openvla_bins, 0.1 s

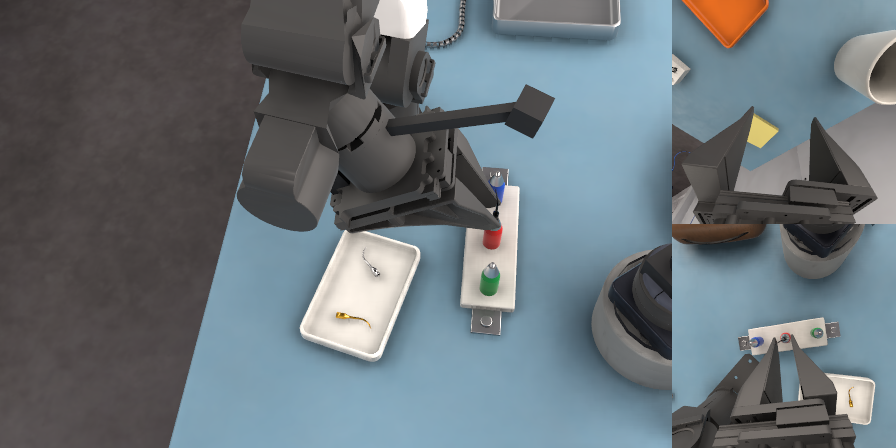R 123 -12 673, 56 51 65, -13 83 -54, 19. L 63 418 333, 11 55 83, 52 68 -52, 75. Camera 1470, -7 -55 -83

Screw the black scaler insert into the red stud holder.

128 129 127 126 112 104 95 128 128 128 128 128 128 255
